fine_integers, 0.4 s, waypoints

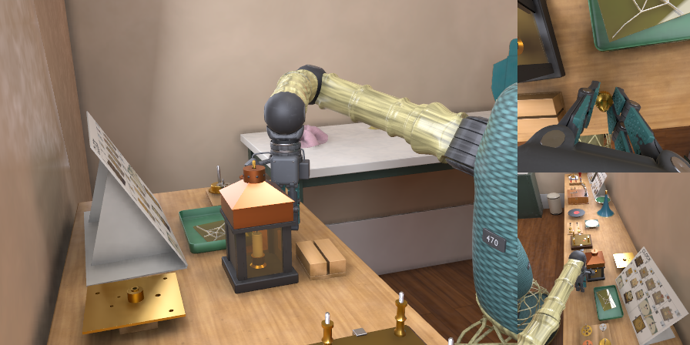R 537 -232 51, 1 1 -100, -40 -91 -1, 24. Camera 846 747 462, -24 -93 -28, -97 26 -4
53698,-23216,5122,-30674,6487,-74,2449

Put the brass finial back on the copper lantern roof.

55768,-20441,19835,-31348,471,-86,0
